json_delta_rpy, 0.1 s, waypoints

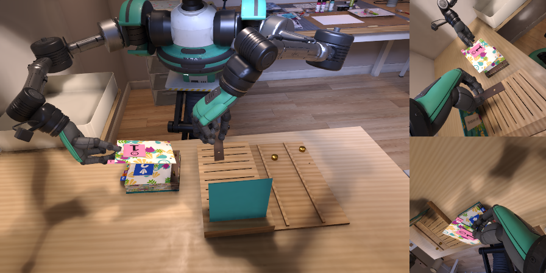R 547 -147 134, -30 92 -26, 23 -20 -95, 0, tips 14 41 124, 24 52 126, 6 54 125, -10 42 56, -22 42 51. L 542 115 197, -3 16 -99, -17 97 16, 6, tips 15 -34 124, 23 -53 125, 6 -57 126, -10 -42 56, -22 -42 51. Base. Camera 990 154 570, -76 -11 -64, -12 99 -3

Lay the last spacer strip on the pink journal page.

{"right": {"position": {"x": -21.2, "y": -13.6, "z": -23.8}, "rotation": {"roll": 4.1, "pitch": 5.9, "yaw": -5.3}, "thumb": {"thumb_x": 2.6, "thumb_y": 17.2, "thumb_z": -6.7}, "index": {"index_x": -2.9, "index_y": -9.4, "index_z": -3.7}, "middle": {"middle_x": 0.2, "middle_y": -6.5, "middle_z": -3.5}, "ring": {"ring_x": -0.1, "ring_y": 0.2, "ring_z": -0.1}, "little": {"little_x": 0.7, "little_y": -0.8, "little_z": 0.3}}, "left": {"position": {"x": -1.7, "y": -64.3, "z": -30.9}, "rotation": {"roll": 1.6, "pitch": 0.5, "yaw": -0.4}, "grip": 0.00, "thumb": {"thumb_x": 1.7, "thumb_y": -13.3, "thumb_z": -4.1}, "index": {"index_x": -1.0, "index_y": 4.0, "index_z": -1.3}, "middle": {"middle_x": -0.4, "middle_y": 7.4, "middle_z": -3.4}, "ring": {"ring_x": -0.1, "ring_y": -0.2, "ring_z": -0.2}, "little": {"little_x": 0.4, "little_y": 0.0, "little_z": 0.0}}, "base": {"forward": -0.2, "left": 0.3, "turn_left": 0.0}}
